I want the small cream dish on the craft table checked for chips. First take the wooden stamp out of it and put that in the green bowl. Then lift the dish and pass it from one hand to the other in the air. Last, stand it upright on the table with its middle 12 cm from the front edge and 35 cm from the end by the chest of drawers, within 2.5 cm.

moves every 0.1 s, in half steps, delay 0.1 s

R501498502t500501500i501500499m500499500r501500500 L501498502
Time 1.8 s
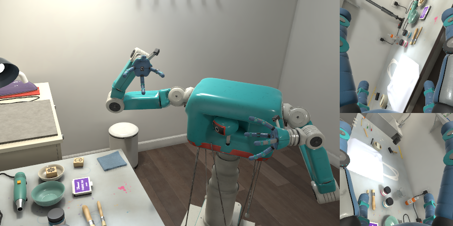C525 R479589520517507402401500483126t500427623i572500623m500572623r428500623e439648592 L580630477400509501504529596126t500573623i573500623m500427623r427500623e667688483

Rt500504501i513500494m500495501r505500501
Rt500520505i512500493m500479505r521500505
Rt500520505m500479505r521500505
Rt500518503i504500497m500480503r521500503
Rt500511500m500487500r521500501
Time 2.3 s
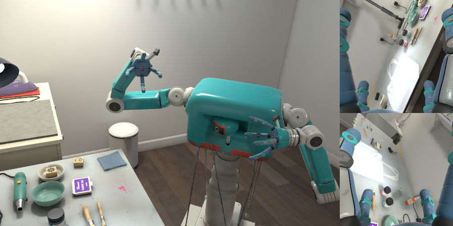C525 R479590520517507402401500483097t500445628i583500618m500555628r445500628e439648592 L580630477400509501504529596126t500573623i573500623m500427623r427500623e667688483

Rt500508499m500491499r521500499
Rt500508499m500492499r521500498
Rt500509498m500492498r521500496
Rt500510497m500492498r520500495
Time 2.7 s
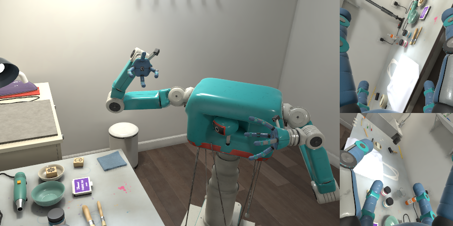C525 R479590520517507402401500483074t500456627i585500617m500543627r468500627e439648592 L580630477400509501504529596126t500573623i573500623m500427623r427500623e667688483

Rt500509496m500493497r519500493
Rm500494497r519500492
Rr518500491
Rt500501500r517500489
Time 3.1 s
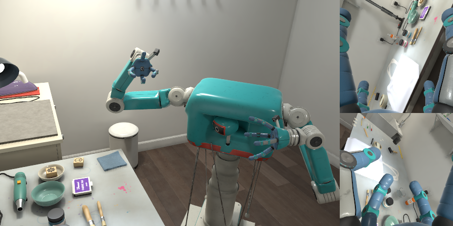C525 R479590520517507402401500483055t500466623i585500617m500535624r490500620e439648592 L580630477400509501504529596126t500573623i573500623m500427623r427500623e667688483

Rm500499500r516500488
R501496502r515500487
Rr513500486
R501496502r512500486
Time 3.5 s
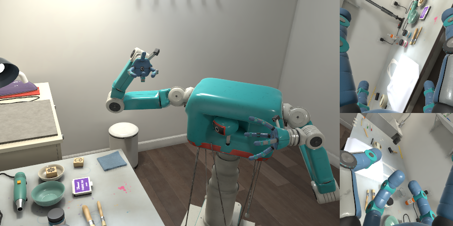C525 R479589520517507402401500483053t500467623i585500617m500533623r509500606e439647592 L580630477400509501504529596126t500573623i573500623m500427623r427500623e667688483

R501496502r508500488
Rr505500490
Rr502500492
R498500501r501500493
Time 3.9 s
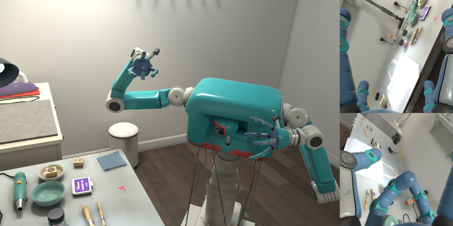C525 R479589520517507402401500483053t500467623i585500617m500533623r518500592e439647592 L580630477400509501504529596126t500573623i573500623m500427623r427500623e667688483

R487508498504506499500r500500494
R473520497509512495500r500500494
R457530494514518493500r499500494
R446540492518522491500r499500494
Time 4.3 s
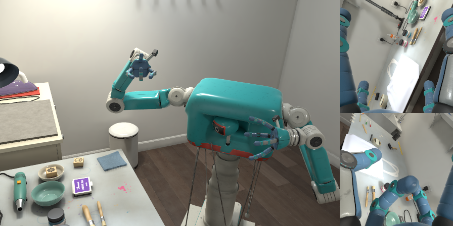C525 R475593520511512401401503489053t500467623i585500617m500533623r518500585e440649594 L580630477400509501504529596126t500573623i573500623m500427623r427500623e667688483

R439546490519526489500r499500495
R435548490521528488500
R432548488521528488500
R432548488522528490500
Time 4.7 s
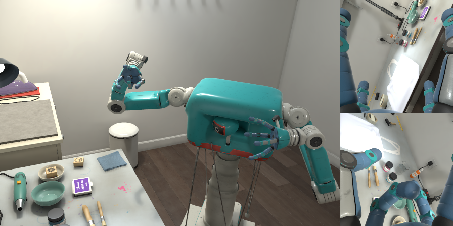C525 R460604517494527404401511510053t500467623i585500617m500533623r517500579e441651598 L580630477400509501504529596126t500573623i573500623m500427623r427500623e667688483

R434550488521528488500
R434550488521528488500
R433550486521528488500
R434548488522526490500
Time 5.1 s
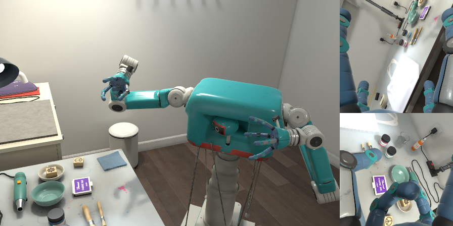C525 R445616515478543413407517532053t500467623i585500617m500533623r517500579e441650602 L580630477400509501504529596126t500573623i573500623m500427623r427500623e667688483

R432548488522526490500
R431548487521528488500
R433548486521528488500
R434548488521528488500
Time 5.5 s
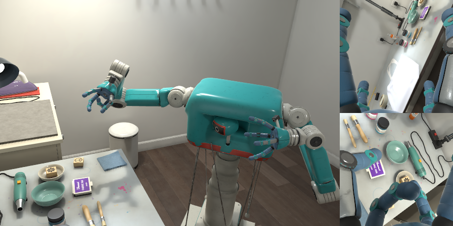C525 R429628512466560428417517554053t500467623i585500617m500533623r517500579e440644603 L580630477400509501504529596126t500573623i573500623m500427623r427500623e667688483

R432548488522528490500e495472487
R431550487522528490500
R431550487521528488500
R430548489519528489500e495486463
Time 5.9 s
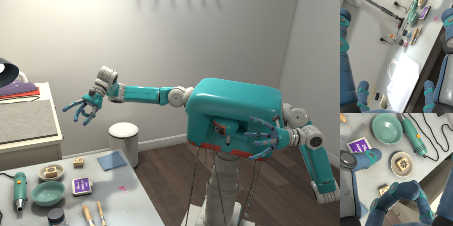C525 R416639510459572445430513570053t500467623i585500617m500533623r517500579e440639600 L580630477400509501504529596126t500573623i573500623m500427623r427500623e667688483

R430550489519528489500e495502444
R433550486519526489500
R441544489518522491500
R452536492514520493500
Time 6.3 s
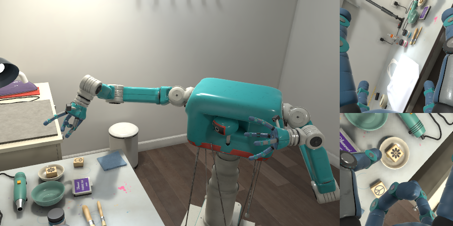C525 R399652507456584469449506586053t500467623i585500617m500533623r517500579e438638586 L580630477400509501504529596126t500573623i573500623m500427623r427500623e667688483

R464528494512516493500 L501496502
R473520495509510495500
R487508498504506499500
hold
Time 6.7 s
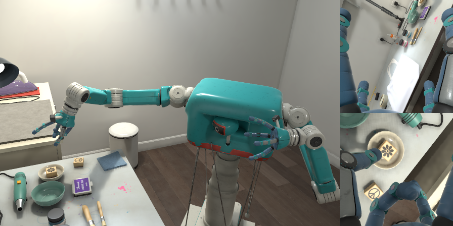C525 R392658505458588480458500591053t500467623i585500617m500533623r517500579e439639579 L580630477400509501504529596126t500573623i573500623m500427623r427500623e667688483

hold
hold
R499498503 L501500502
R500508500e498498507 L501510502e520502497
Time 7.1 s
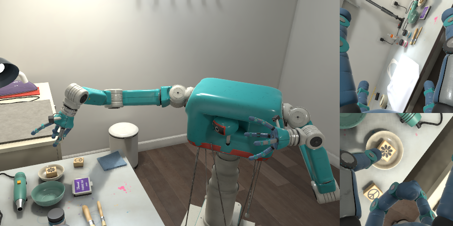C525 R392658505457588481459500591053t500467623i585500617m500533623r517500579e439639579 L580630477400509501504529596126t500573623i573500623m500427623r427500623e667688483

R500526500e495502510 L500526500e535508492
R500542500e496512512 L501540497e538520493
R500550500e496520512 L500548500502500499500e535530498
R503546501e496522508 L501546502e527530499
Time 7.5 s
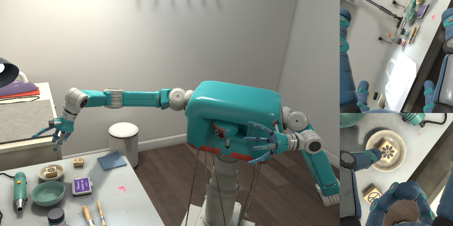C525 R391666505457588481459500591053t500467623i585500617m500533623r517500579e438641581 L580637477400509501504529596126t500573623i573500623m500427623r427500623e675692482

R503538501502500499500e498524505 L501540502e519530495
R501534502e497524503 L501534502e516528492
R500530500e498524505 L501532502e516524490
R501526502498498501500e498522505 L501528504498500501500e517522488
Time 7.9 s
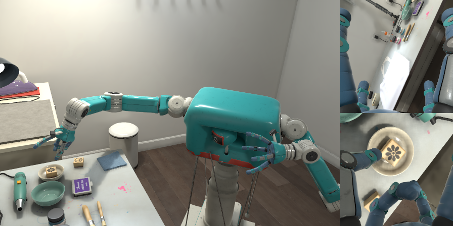C525 R391676505457589482459499591053t500467623i585500617m500533623r517500579e437646582 L580647477400509501504528596126t500573623i573500623m500427623r427500623e679698481

R501516502e498520505 L501520504e518512481
Re499508503 L501504502e521492486
R501494502 L501496502e514488497
Le505496502
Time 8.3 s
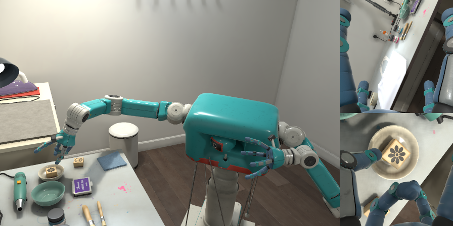C525 R391679505457588481458500591053t500467623i585500617m500533623r517500579e437648583 L580650477400509501504529596126t500573623i573500623m500427623r427500623e682698478

hold
hold
R494512500
R487524500
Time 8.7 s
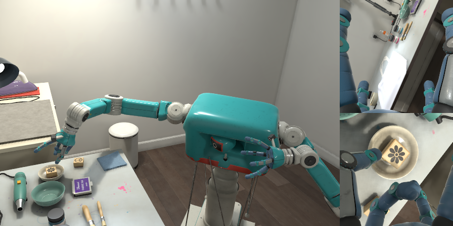C525 R391679505457588481458500591053t500467623i585500617m500533623r517500579e437649583 L580650477400509501504529596126t500573623i573500623m500427623r427500623e682698478

R480538499499498498500
R477542496497496499500
R480542497
R484536497500498500500
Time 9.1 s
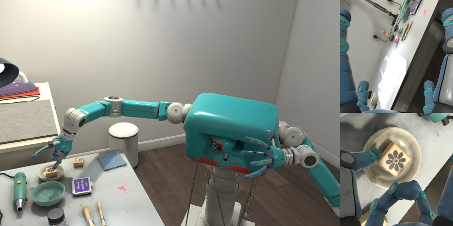C525 R387688504458588479456501590053t500467623i585500617m500533623r517500579e437653582 L580650477400509501504529596126t500573623i573500623m500427623r427500623e682698478

R491528499
R496522499
R496518501
R498512501
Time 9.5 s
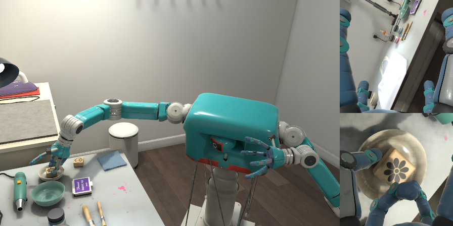C525 R385694504459589479456501590053t500467623i585500617m500533623r517500579e437655582 L580650477400509501504529596126t500573623i573500623m500427623r427500623e682698478

R500504500
hold
hold
Rt500509500m500492500
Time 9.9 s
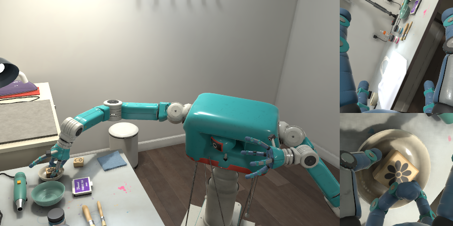C525 R385696504459589479456500590053t500467623i585500617m500533623r517500579e437656581 L580650477400509501504529596126t500573623i573500623m500427623r427500623e682698478

Rt500512500m500495502
Rm500495502
Rm500494501
Rt500505499m500494501
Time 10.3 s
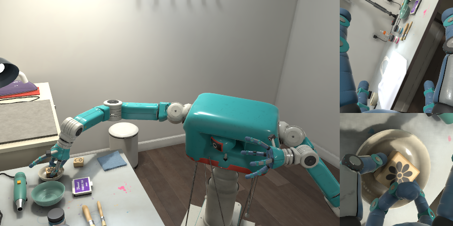C525 R385696504459589479456501590040t500477624i585500617m500530625r517500579e437655581 L580650477400509501504529596126t500573623i573500623m500427623r427500623e682698478

Rt500506498m500493500
Rt500507497m500492499
Rt500508497
Rt500508496
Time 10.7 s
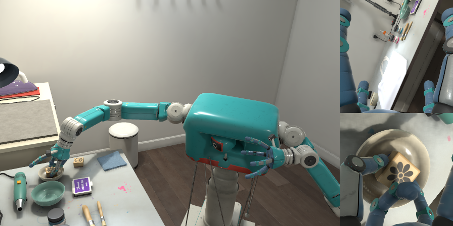C525 R385696504458589479456500590038t500478624i585500617m500529627r517500579e437655581 L580650477400509501504529596126t500573623i573500623m500427623r427500623e682698478

Rt500508496
hold
hold
R501490502
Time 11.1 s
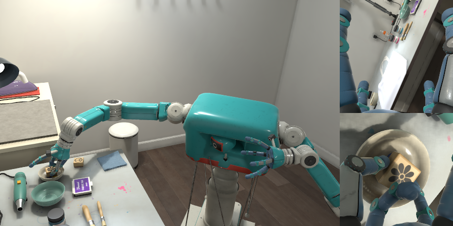C525 R385696504458589479456500590037t500479622i585500617m500530627r517500579e437655581 L580650477400509501504529596126t500573623i573500623m500427623r427500623e682698478

R501478502
R500458500
R501444497500498500500
R508436482500494500500
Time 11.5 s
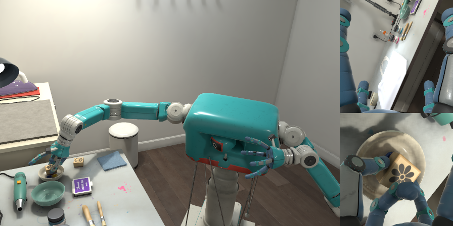C525 R385690504459589479456500590037t500480622i585500617m500531627r517500579e437653580 L580650477400509501504529596126t500573623i573500623m500427623r427500623e682698478

R514438461501490497500
R521458439503484497500
R524480425503480497500
R526492420503478497500
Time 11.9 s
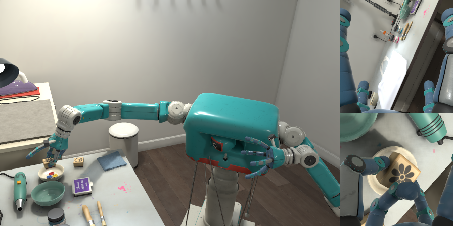C525 R388679493462590477447500585037t500480622i585500617m500531627r517500579e438652567 L580650477400509501504529596126t500573623i573500623m500427623r427500623e682698478

R526496420501478497500
R525500427501480497500
R519500440501484497500
R515498454501488497500
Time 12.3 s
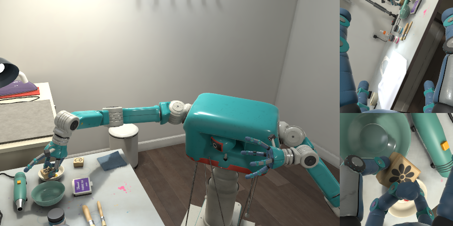C525 R394679476469591473434500575037t500480622i585500617m500531627r517500579e443652551 L580650477400509501504529596126t500573623i573500623m500427623r427500623e682698478

R512498468501490497500
R507498483
hold
hold
